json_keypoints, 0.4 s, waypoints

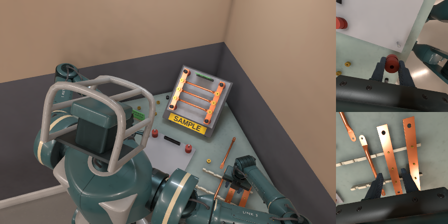R 337 -352 65, 1 1 -100, -1 -100 -1, 43. L 267 123 109, 1 0 -100, -100 -10 -1, 30. Base. Camera -228 -315 1178, 56 28 -78, 47 -88 2
{"right": {"points": [335.6, -353.4, 184.7, 336.9, -320.9, 65.0, 336.5, -383.9, 64.4]}, "left": {"points": [266.3, 122.5, 228.8, 242.6, 120.4, 108.6, 292.1, 125.3, 109.0]}, "base": [0.0, 0.0, 0.000]}

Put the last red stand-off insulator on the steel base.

{"right": {"points": [335.6, -353.4, 184.7, 337.0, -320.8, 65.0, 336.6, -383.8, 64.4]}, "left": {"points": [257.7, 89.9, 223.7, 248.2, 88.7, 103.6, 268.9, 90.8, 103.8]}, "base": [-0.1, 0.0, 0.000]}
